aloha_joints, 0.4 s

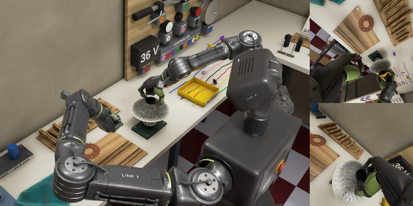R joints 107 46 -105 117 63 -67 74, 493 -139 137, 0 2 -100, 100 10 0, 21, tips 17 22 107, 17 72 107, 6 45 62, -10 43 56, -22 42 51. L joints 110 47 -107 97 139 -62 130, 467 66 224, -3 -98 -20, 11 -21 97, 0, tips 32 -78 94, 29 -110 121, 5 -40 64, -10 -37 59, -22 -38 55. Torso joints 370. Base. Camera -211 768 1067, 47 -62 -63, -77 -64 5
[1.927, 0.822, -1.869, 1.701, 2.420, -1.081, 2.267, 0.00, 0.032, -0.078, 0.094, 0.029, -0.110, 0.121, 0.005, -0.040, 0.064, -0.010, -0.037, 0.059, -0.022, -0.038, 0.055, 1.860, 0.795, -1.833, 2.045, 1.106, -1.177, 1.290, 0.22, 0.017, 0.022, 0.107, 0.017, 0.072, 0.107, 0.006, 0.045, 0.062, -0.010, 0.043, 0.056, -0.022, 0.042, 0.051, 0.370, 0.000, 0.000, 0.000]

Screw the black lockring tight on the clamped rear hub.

[1.924, 0.821, -1.870, 1.701, 2.418, -1.078, 2.264, 0.00, 0.032, -0.078, 0.094, 0.029, -0.109, 0.122, 0.005, -0.040, 0.064, -0.010, -0.038, 0.059, -0.022, -0.037, 0.055, 1.847, 0.608, -1.826, 1.984, 1.116, -1.552, 1.862, 0.06, 0.018, 0.041, 0.100, 0.020, 0.053, 0.099, 0.006, 0.045, 0.062, -0.010, 0.043, 0.056, -0.021, 0.041, 0.052, 0.372, 0.000, 0.000, 0.000]
